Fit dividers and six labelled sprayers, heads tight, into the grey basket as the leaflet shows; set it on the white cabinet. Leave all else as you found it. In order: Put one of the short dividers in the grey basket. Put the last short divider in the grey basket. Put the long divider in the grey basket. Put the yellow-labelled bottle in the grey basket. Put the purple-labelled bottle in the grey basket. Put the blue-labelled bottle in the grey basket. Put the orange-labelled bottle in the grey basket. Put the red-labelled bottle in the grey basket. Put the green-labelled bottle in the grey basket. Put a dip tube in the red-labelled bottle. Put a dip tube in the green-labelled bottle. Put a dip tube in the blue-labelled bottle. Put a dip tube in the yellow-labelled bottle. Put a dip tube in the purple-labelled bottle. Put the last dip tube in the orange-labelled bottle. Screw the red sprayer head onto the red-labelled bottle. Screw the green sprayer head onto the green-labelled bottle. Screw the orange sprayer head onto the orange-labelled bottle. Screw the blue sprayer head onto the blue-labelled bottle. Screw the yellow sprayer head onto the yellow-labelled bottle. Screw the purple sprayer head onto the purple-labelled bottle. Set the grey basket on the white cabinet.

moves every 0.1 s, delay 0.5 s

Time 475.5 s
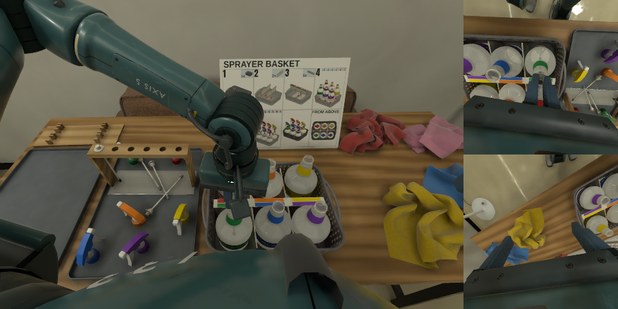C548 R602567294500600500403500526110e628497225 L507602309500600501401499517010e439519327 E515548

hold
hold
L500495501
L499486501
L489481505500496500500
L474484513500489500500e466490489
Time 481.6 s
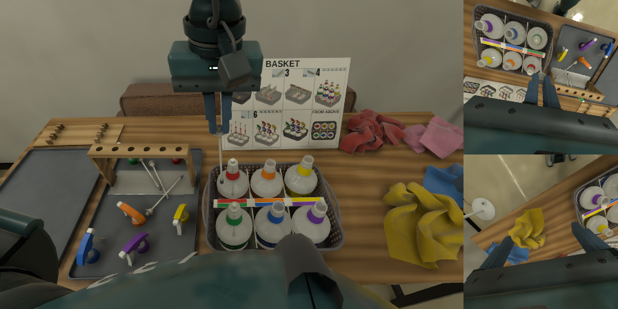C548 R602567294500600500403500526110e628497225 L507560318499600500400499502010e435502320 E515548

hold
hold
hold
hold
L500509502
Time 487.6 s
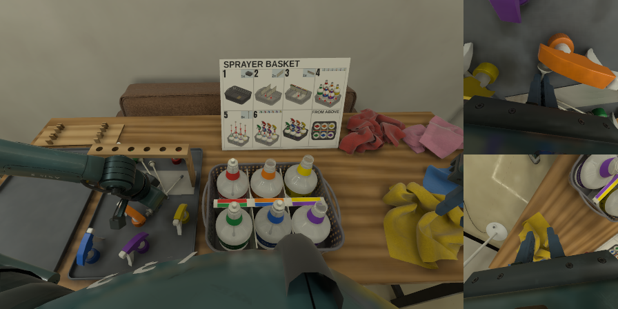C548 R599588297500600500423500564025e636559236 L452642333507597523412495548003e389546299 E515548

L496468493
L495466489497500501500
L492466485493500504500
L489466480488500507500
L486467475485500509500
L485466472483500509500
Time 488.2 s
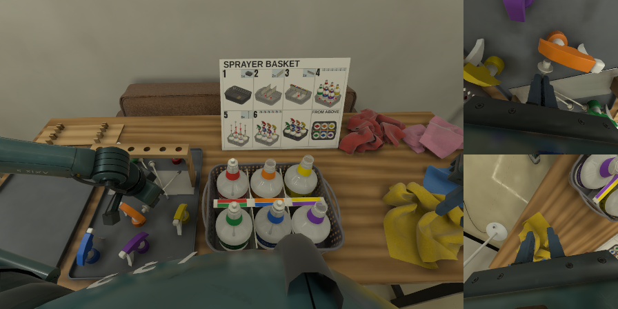C548 R599588297500600500423500564025e636559236 L451633332507597523413495548003e386543295 E515548

L489468474484499508500
L505471485489497505500
R497497502501499500500e501500500 L523474494494493502500e515487527
R487489507503498500500e499494512 L541478499494484500500
R477483514505495499500e499489522 L553482501493477498500
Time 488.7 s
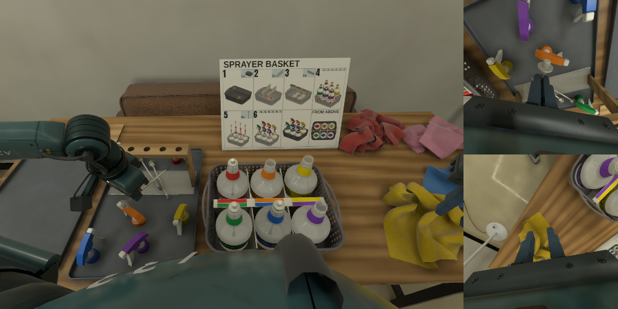C548 R599588297500600500423500564025e636559236 L445613321497600505413495549003e381539286 E515548

R468484520510491499500e498486524 L557487504492474497500
R463488523514487499500e496485524 L558490508492472496500
R461491523515485499500e495490523 L557491512493472494500
R461493524516485500500e493498522 L557492518493472493500
R461494524516486501500 L555493524494473493500
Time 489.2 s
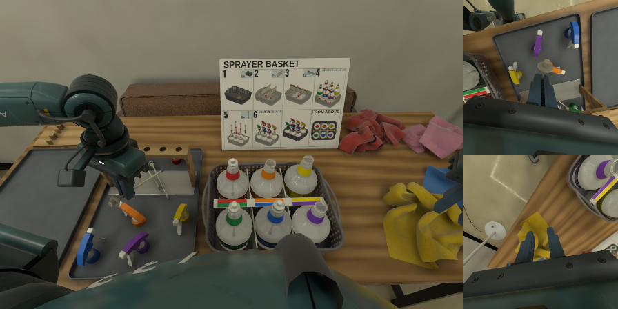C548 R597586298500600502422499563025e636558238 L453599315492599488408497539003e387534296 E515548

R461495523516486502500 L552494529495473493500
R460495523516485503500 L549493535496472492500
R460495523515485504500 L546494539496472492500
R460495522515485504500 L544495544497473492500e525503512
R460495522515485505500 L539498545499477493500e526502511
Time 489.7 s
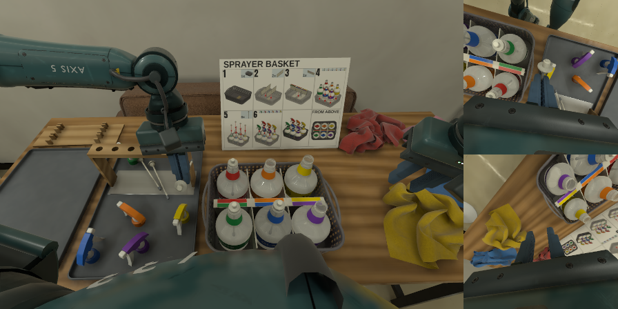C548 R575579311498596529409487539025e632553254 L487593321512596473402508484003e410529318 E515548

R459495522515486506500 L528503538500485495500e523503509
R458496522515486507500 L517508527500493497500e516507506
R456497522514485508500 L507506514
R458500521512487508500
R466505517508492505500 L500500501
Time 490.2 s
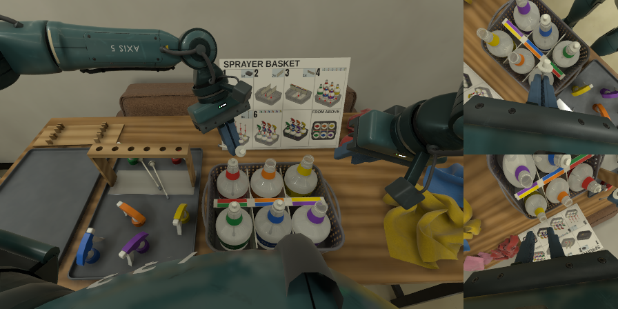C548 R556576322484585550404475511025e627557262 L510589338534591476420515442003e421531324 E515548

R475509512504496503500
R487506507502498501500
hold
hold
hold
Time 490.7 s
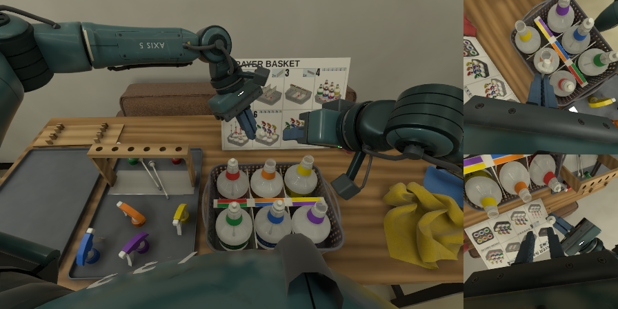C548 R531575335458565563410464476025e617567271 L519591349542589481429518432003e429532327 E515548

hold
R496508509
R491515518499501501500
R489516518
R491513514500500500500
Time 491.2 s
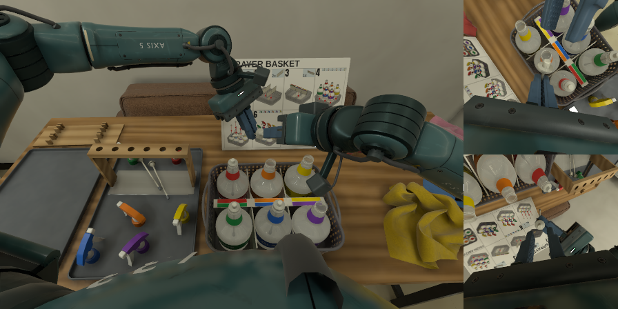C548 R526577338455563564411464473025e615568272 L519591350542589481429519432003e429532327 E515548

R495507507
R499502502
hold
R500500500500500500482
R500500500
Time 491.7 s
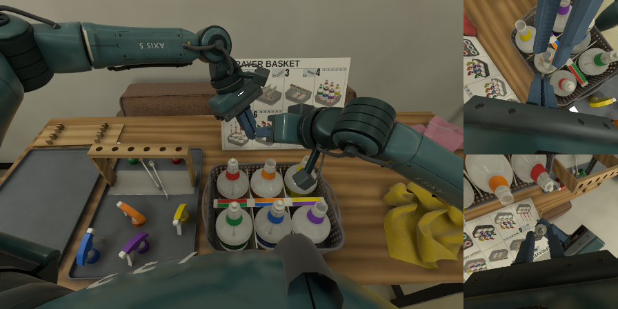C548 R522583345455563563411463474025e610571275 L519591349542589481429519432003e429532327 E515548

hold
hold
hold
hold
hold
hold
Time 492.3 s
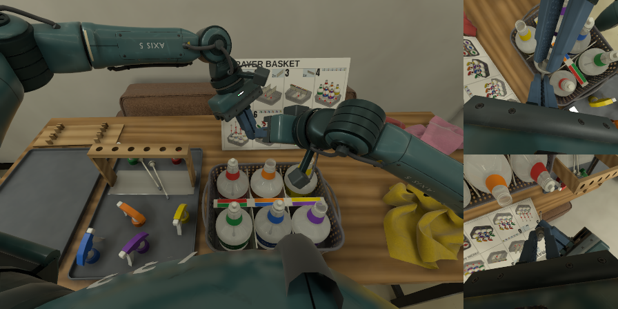C548 R522584345455563563411463474011e609571275 L519591350542589481429519432003e429532327 E515548

L500500500500500500517
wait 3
L497495501
L493485503
L489477505
L488474506
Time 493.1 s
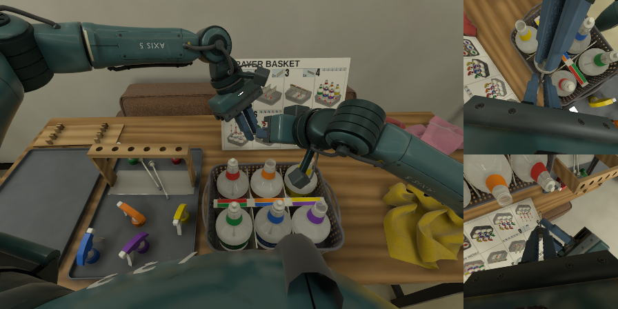C548 R522584345455563563411463474009e610571275 L519591350542589481429519432016e429532327 E515548

L486482509501498500497
L484497514501496501500
R502495500498500499500 L481511519502489503500
R506487500496500497500 L477519523503478506500
R510482500492500494500 L476519524504471508500
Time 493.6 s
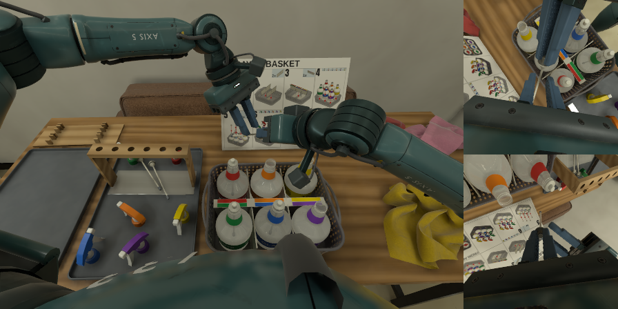C548 R522584345455563563411463474009e610571275 L516585351542589481429519432020e426530326 E515548

R514482499488501491500 L476518522504468509500e494490496
R517485499486501490500 L476517519503468510500e498487497
R519486499486500490500 L475516517501467510500
R519487499486500490500 L475516515500467510500
R520487499486500489500 L474516513499467511500
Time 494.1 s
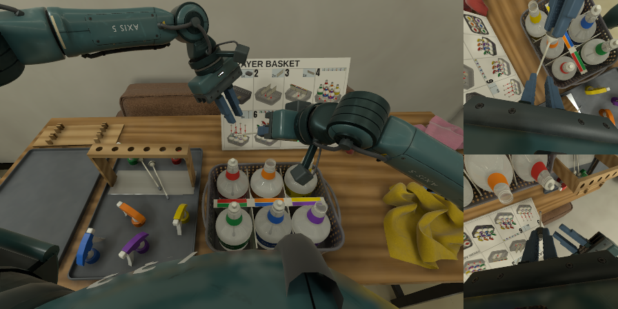C548 R523581345456566562410464475009e610569277 L507585359540591491442518420017e421529324 E515548

R521487498486500489500 L473516511498468510500
R522487498485501490500 L473516510497467510500
R522488498485501490500 L472516508495467509500
R521489498486500490504e493473507 L473515506494468508500
R522489498486500490500e494469505 L472516504493468508500e511502504
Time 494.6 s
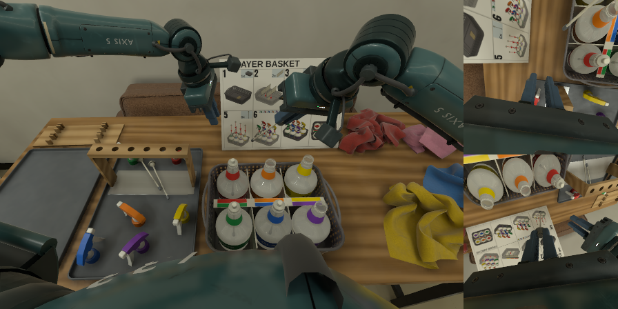C548 R533572344472587541404477483009e607552285 L492595370518597515500515401017e421524323 E515548

R522488498487500490500e493469504 L473515502493468507500e511505505
R521489498489500492500e496474501 L474514501492468506500
R520491499492501494500e499477498 L474516499491467505500
R515494500e502485497 L475515497491468504500
R507498500499500499500e502494498 L475515495491468503500
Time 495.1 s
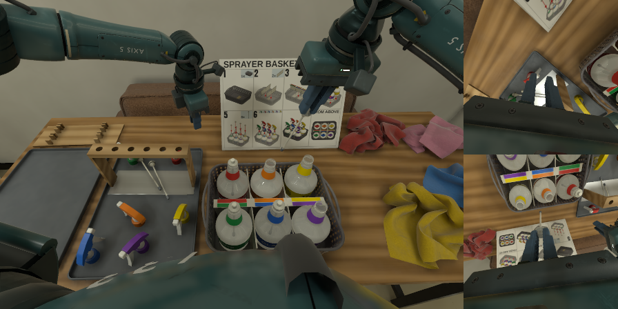C548 R544565343489598515401491487010e603537289 L477604375492599509556512418017e426525325 E515548

L476514495490468502500
L476516495490468500500
L478516494490468499500
L479515493491468498500
L478517492491468496500
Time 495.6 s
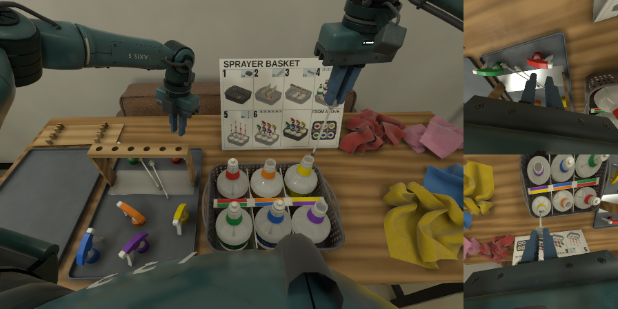C548 R554561342500600500401500488010e603528289 L463612374485598484592508463017e428532327 E515548

L476519492491468495500
L477521492493474496500
L480522492496484497500
L486518494498492498500
L493509497
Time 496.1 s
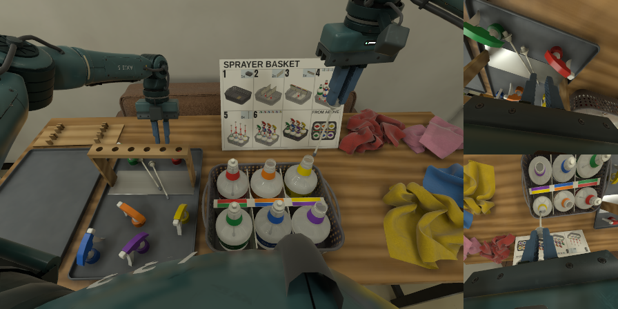C548 R554561342500600500401500488010e603528289 L452620371501593463599506516017e426541326 E515548

hold
L500499500500500501500
hold
hold
R496507502e498498501
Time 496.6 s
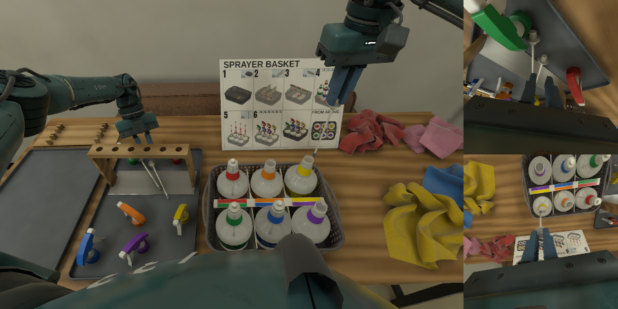C548 R554561342500600500401500488010e603528289 L441631367523587457585503553017e420550323 E515548

R493516504e497496501
R495522503
R499526501
R501535499
R501543499
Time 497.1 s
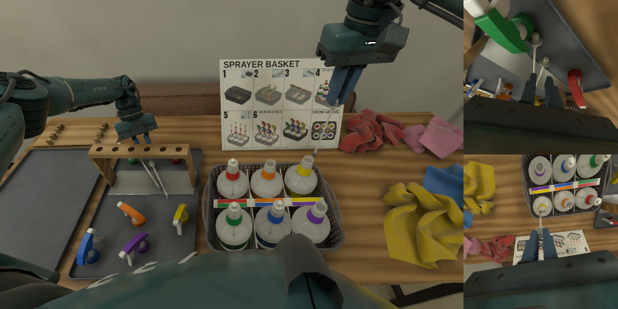C548 R554562342500600500401500488010e603528289 L440631367523588457585504553017e420551323 E515548

R500547499
R500547499
R501543499
R501537499
R500526500
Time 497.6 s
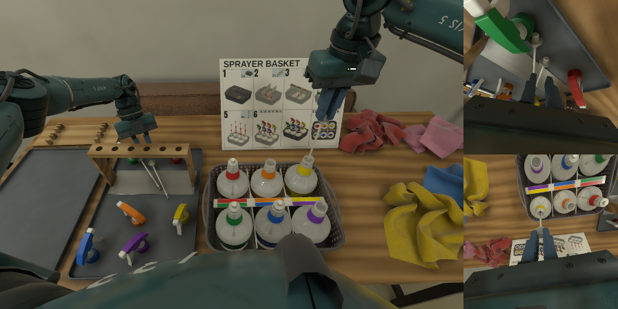C548 R552574343500600500401501488010e603531289 L440630367523588457585504553017e420550323 E515548

R500516500
R500507500
hold
hold
L505510497500501499496
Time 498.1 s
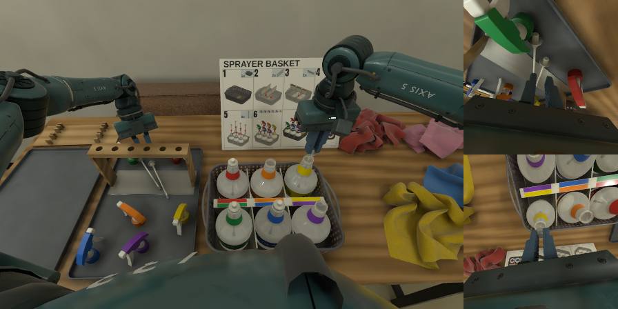C548 R552599343500600500401500488010e605544288 L440630367523588457585504553017e420550323 E515548

L509518493
L508520492500501500500
L505517492
L504515493
L503512494500500500487
